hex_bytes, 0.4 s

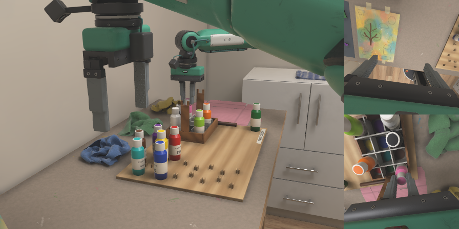R 52 313 1174, 1 100 0, -93 1 37, 22. L -74 143 481, 0 100 0, 37 0 93, 110. Base. Camera 1242, 0 30 95, 100 1 0

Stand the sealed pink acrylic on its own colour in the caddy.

7FC7FD804800800800AA2800800800800800800000800800800
